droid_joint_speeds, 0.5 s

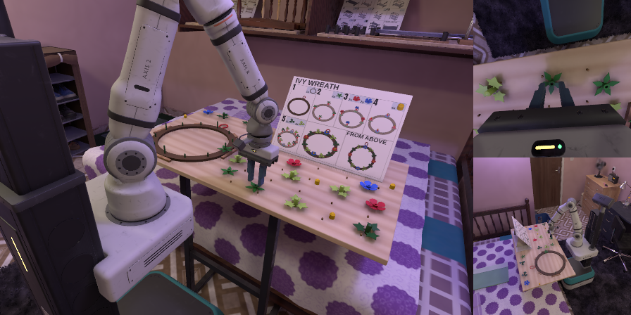R joints 37 12 137 0 30 -31, 333 -206 53, 0 0 -100, 9 100 0, 27. Torso joints 375. Base. Camera -304 -523 506, 75 46 -47, 54 -84 4

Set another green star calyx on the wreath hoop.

[0.00, 0.07, 0.01, 0.00, -0.09, 0.00, 0.76, 0.000, 0.000, 0.000, 0.000]
